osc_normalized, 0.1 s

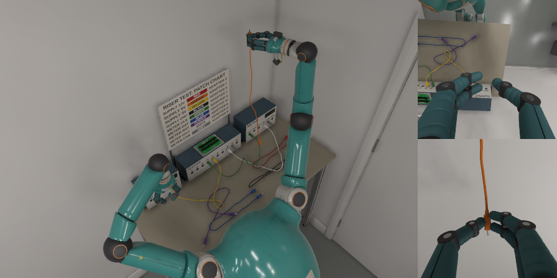R 472 -372 1645, 98 17 -8, -17 98 0, 6, tips 0 -11 144, 12 11 146, -12 11 146. L 349 185 1221, 6 0 -100, 0 100 0, 16, tips 0 17 146, 12 -16 147, -12 -16 146. Base. Camera -342 419 2305, 56 -37 -74, -62 -78 -8

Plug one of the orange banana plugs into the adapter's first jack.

[0.000, 0.000, 0.000, 0.000, 0.000, 0.000, 1.00, 0.000, 0.000, 0.000, 0.000, 0.000, 0.000, 0.000, 0.000, 0.000, 0.000, 0.000, 0.000, 0.000, 0.000, 0.000, 0.75, 0.000, 0.000, 0.000, 0.000, 0.000, 0.000, 0.000, 0.000, 0.000, 0.000, 0.000, 0.000]
